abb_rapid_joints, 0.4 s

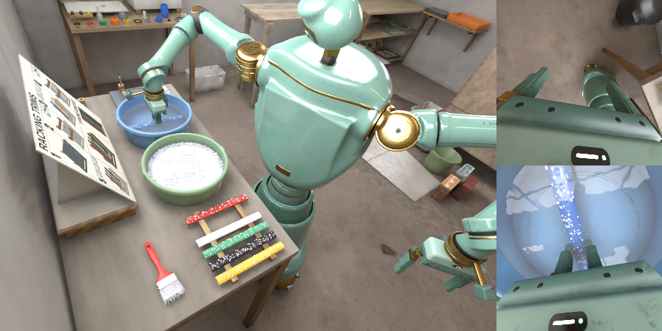R joints 83 109 -98 120 -119 77 11, 276 -520 821, 0 0 -100, -35 -94 0, 23. L joints 42 120 -47 130 124 -76 59, 300 471 936, 1 0 -100, 34 -94 0, 110. Torso joints 255. Base. Camera 823 216 1520, -63 -33 -70, -59 79 15
T_ROB_R: MoveAbsJ [82.6,109.5,-97.8,120.1,-119.2,76.5,11.1], vmax, fine, tool0;
T_ROB_R: g_MoveTo 23.0;
T_ROB_L: MoveAbsJ [41.5,119.8,-46.8,129.6,124.0,-75.6,58.6], vmax, fine, tool0;
T_ROB_L: g_MoveTo 110.0;
Set_torso [255.5];
Set_base [0.0,0.0,0.0];

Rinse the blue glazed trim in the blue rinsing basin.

T_ROB_R: MoveAbsJ [81.6,110.5,-97.4,117.8,-117.1,75.3,7.7], vmax, fine, tool0;
T_ROB_R: g_MoveTo 0.0;
T_ROB_L: MoveAbsJ [41.5,119.8,-46.8,129.5,124.0,-75.6,58.6], vmax, fine, tool0;
